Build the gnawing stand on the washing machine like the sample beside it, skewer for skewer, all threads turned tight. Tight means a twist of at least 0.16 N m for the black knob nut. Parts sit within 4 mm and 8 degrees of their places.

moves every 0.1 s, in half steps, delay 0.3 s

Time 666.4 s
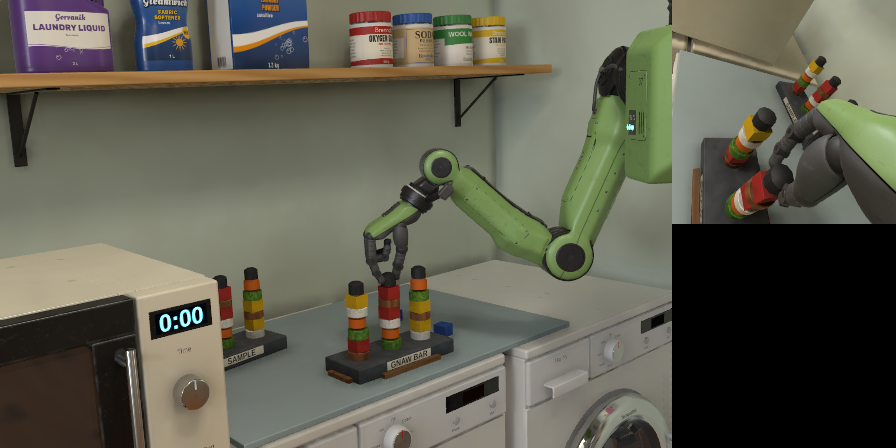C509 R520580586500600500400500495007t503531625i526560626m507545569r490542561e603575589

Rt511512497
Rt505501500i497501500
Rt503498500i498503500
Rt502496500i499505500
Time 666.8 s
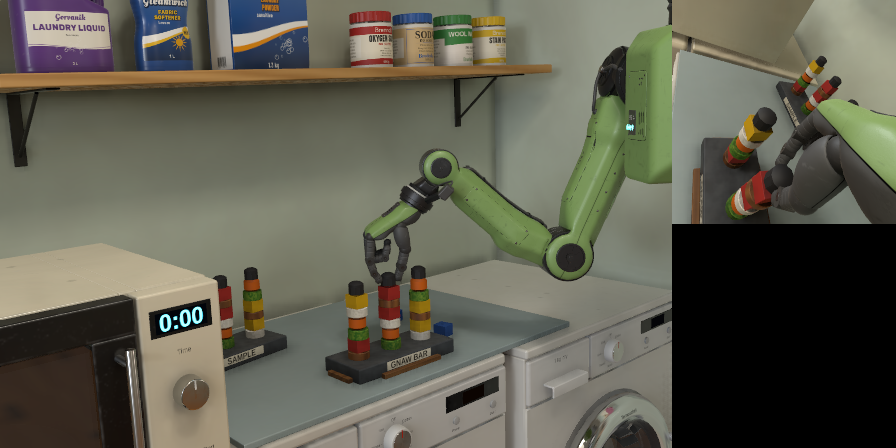C509 R520581586500600500400500495012t510527625i518563625m507545569r490542561e603575589

Rt498498499i503503499
R500500500t492500500i509501500
Rt486505500i513496500
Rt485507500i513493500
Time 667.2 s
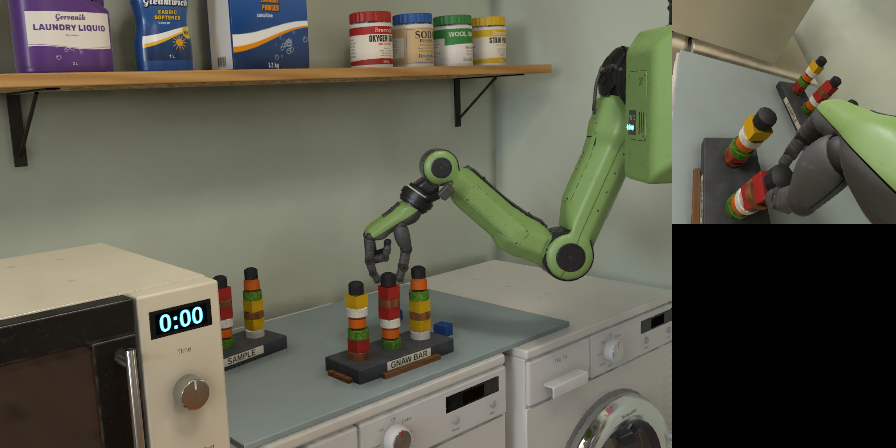C509 R520581586500600500400500495016t514525625i515567626m507545569r490542561e603575589

Rt492508499i508492499
Rt500510499i500491499
Rt508512499i495489498
Rt509512499i493489497
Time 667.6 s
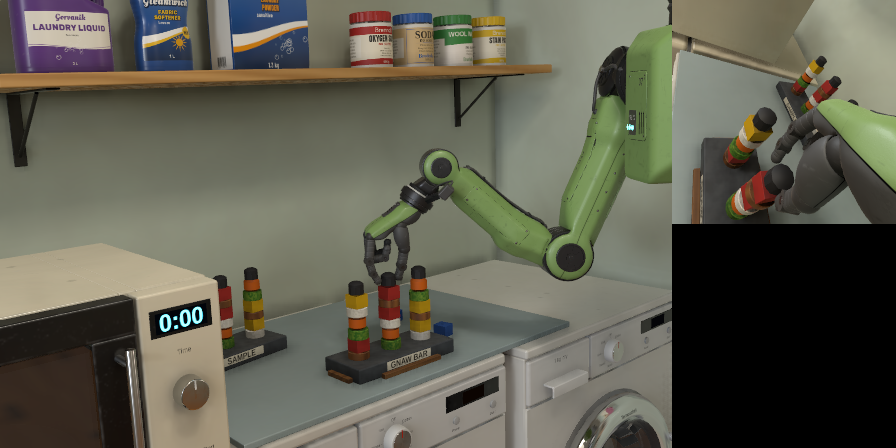C509 R520581586500600500400500495013t501527625i528565626m507545569r490542561e603575589

Rt510508500i495492498
Rt510507499i495493497
Rt511507499i494493497
Rt512508498
